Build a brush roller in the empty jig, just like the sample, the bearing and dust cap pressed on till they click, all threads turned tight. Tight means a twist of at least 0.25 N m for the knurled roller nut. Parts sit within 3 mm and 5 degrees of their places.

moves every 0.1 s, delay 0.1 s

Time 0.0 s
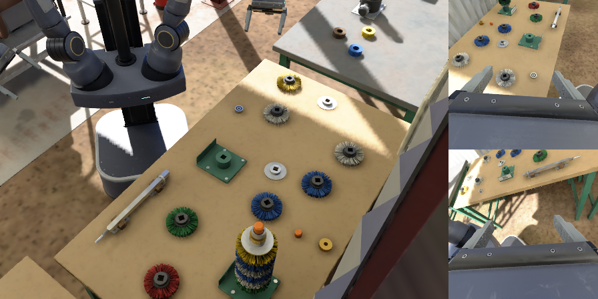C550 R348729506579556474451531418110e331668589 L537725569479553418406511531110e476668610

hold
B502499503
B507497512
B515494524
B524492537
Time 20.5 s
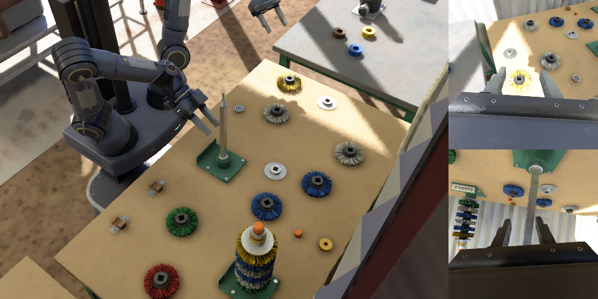C550 R495750475567555451542525587044e408670462 L556739590548553430415508447056e471669594

R490503473466472520500 L533530470500490502500
R492504472466472520500 L533530471500490502500
R494504471467472520500 L534530471500490501500
R495504468466471520500 L534531470500489501500
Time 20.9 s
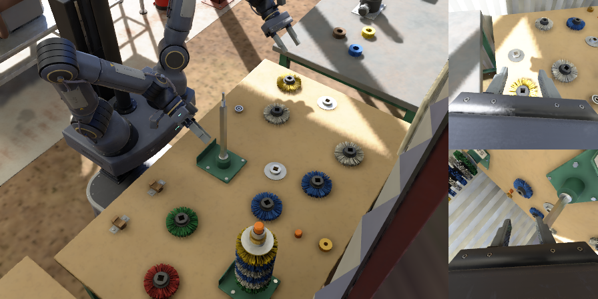C550 R491751464571552453496569572044e398670461 L570752578555555437423505436055e479671595

R496505466466471520500 L534531471500489501500
R497505465465471520500 L534531471499490502500
R499505463465471520500 L534531471499490502500
R500506462466472520500 L533530472500490501500
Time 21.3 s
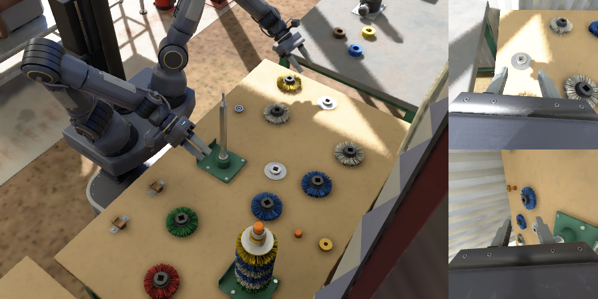C550 R490753450575552458452585521044e390670461 L584765566562556445433502426055e493677594

R501506459466472520500 L531529473500490501500
R502506459466472520500 L528525476500491501500
R503506457466471520500 L521519482500493501500
R504507455466471520500 L514513488500496501500
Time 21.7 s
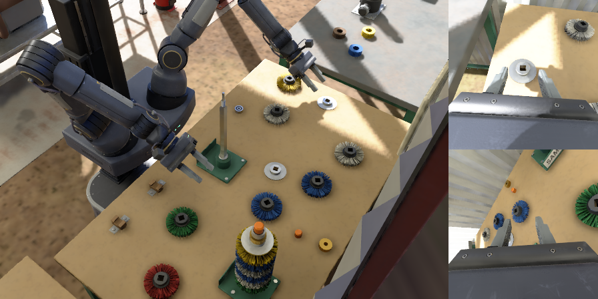C550 R491756434575555463434563460044e389670460 L597777555568557454443501418055e507684590

R505507456468473519500e510507481 L507505495500498500500
R505506460471476517500e509509479 L502501498
R504504467477481513500
R503503478483486509500
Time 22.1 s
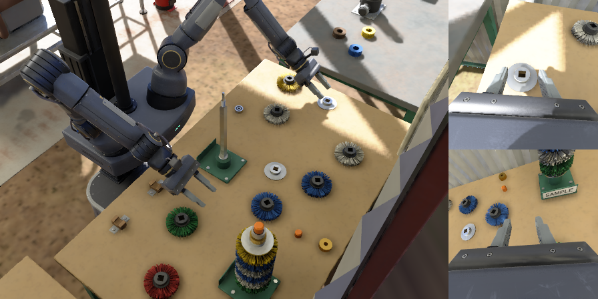C550 R493759416573560466447517417044e393673453 L601781551569558456446500416055e511687588

R502501489491493504500
R500500496497498501500
R499499500
hold
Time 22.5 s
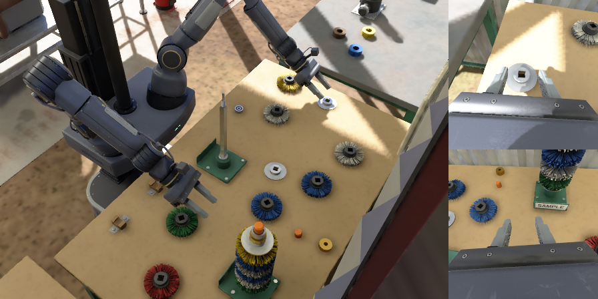C550 R494760409572560466458500409044e395674450 L601781551569558456446500416055e511687588

hold
hold
L499498501
hold
hold
L499499500
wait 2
L502505498
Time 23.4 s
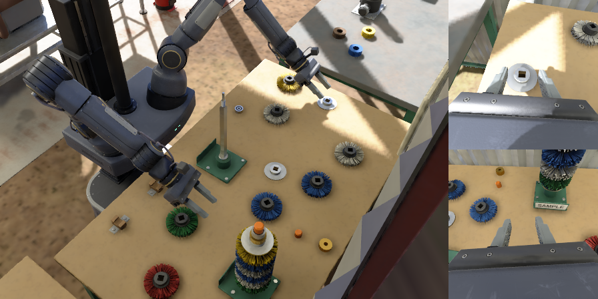C550 R494760410572560466458500409044e395674450 L601781551569558456446500416055e511687588

L506511496
L508515495
L507516495
L505514496
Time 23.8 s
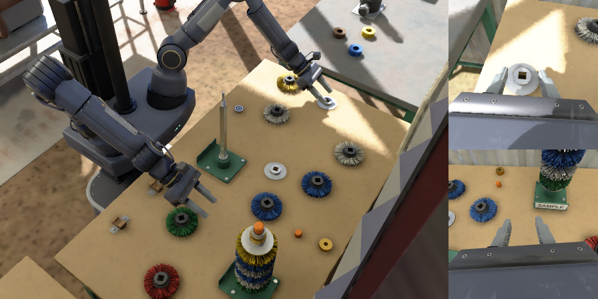C550 R494760410572560466458500409044e395674450 L604786550569558456446500416055e514690587

L504511497
hold
L500501500
hold
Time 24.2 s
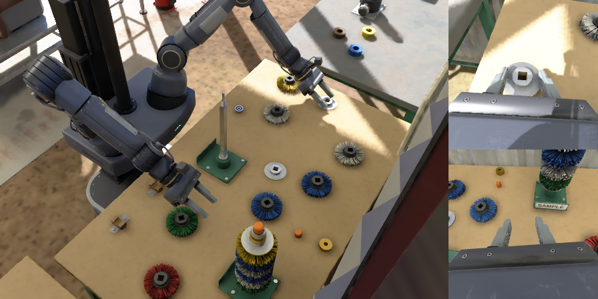C550 R494760410572560466458500409044e395674450 L605790549569558456446500416055e518693585

L499500501500500500470
hold
hold
hold
hold
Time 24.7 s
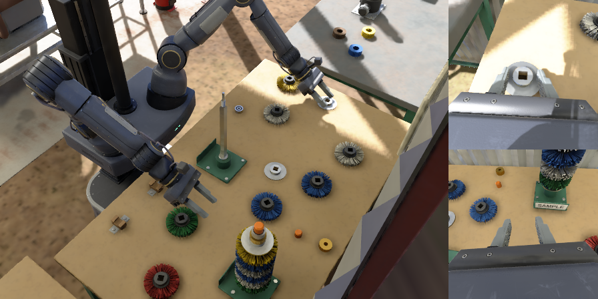C550 R494760410572560466458500409044e395674450 L605790549569558456446500416043e518694585

hold
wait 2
L498489499
L496478498
L490464493
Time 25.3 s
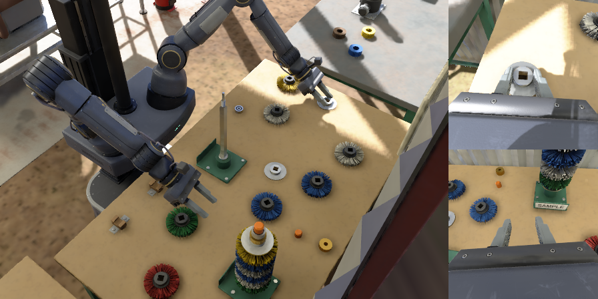C550 R494760410572560466458500409044e395674450 L605789549569558456446500416037e518693585

L482459487
L474456481
L469458477499501500500
L467459475
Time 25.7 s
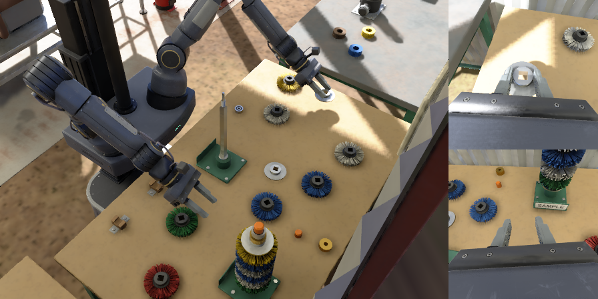C550 R494760410572560466457500409044e395674450 L598773544569558456446500416037e506683587

L466460475500501500500
L467462475
L471466478500501499500e472490513
L473469480e477495517
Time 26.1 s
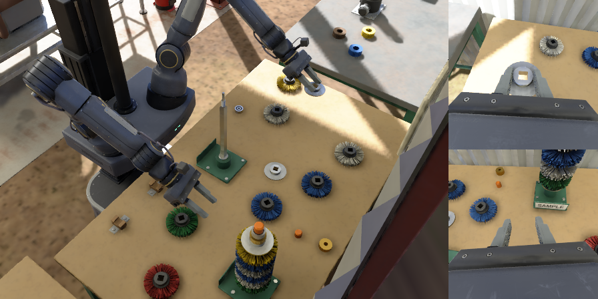C550 R494760410572560466458500409044e395674450 L585757534568558456446500416037e491674589

L475472483500501500500e480496514
L476473483
L473472479
L468466475500502500500
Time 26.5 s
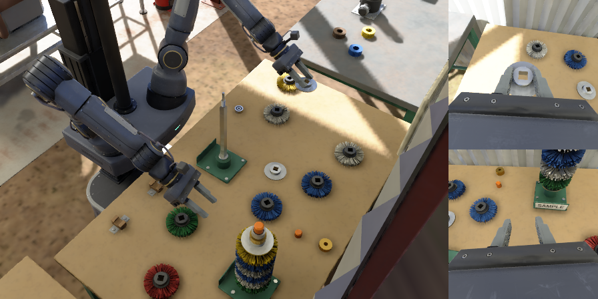C550 R494760410572560466458500409044e395674450 L575746526568558455445500416037e481672594

L464463473
L462463472
L464464473
L463464472499501500500
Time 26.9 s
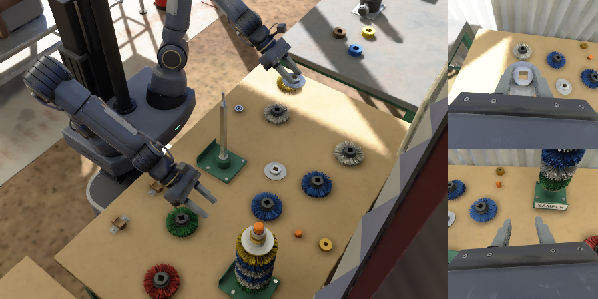C550 R494760409572560466457500409044e395674450 L561732516567558454444500417037e470669595

L462466473
L462468473500502500500
L460468471
L460470470
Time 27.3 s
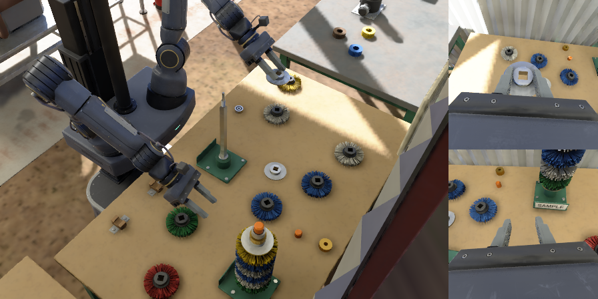C550 R494760409572560466458500409044e395674450 L545718504567558453442500418037e464669596

L460473470
L459475469500501499500
L457478468
L456482467499502500500
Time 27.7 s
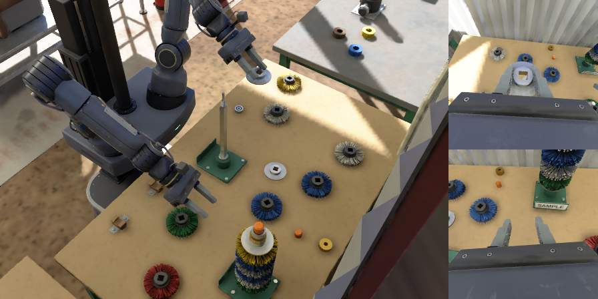C550 R494760409572560466457500409044e395674450 L528707492566558453442501419037e470669595

L457488469
L459493471
L466498476
L474501482e519505469
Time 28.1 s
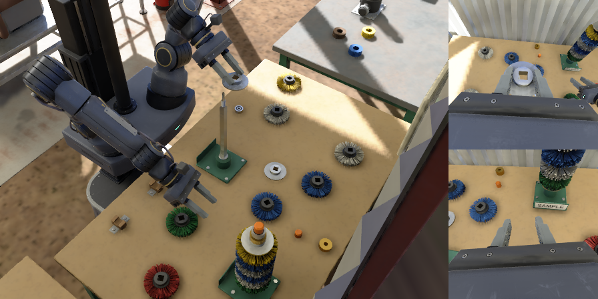C550 R494760409572560466457500409044e395674450 L511701479566558452440500420037e487671584

L486501491
L494500497500501500500
hold
L500499501
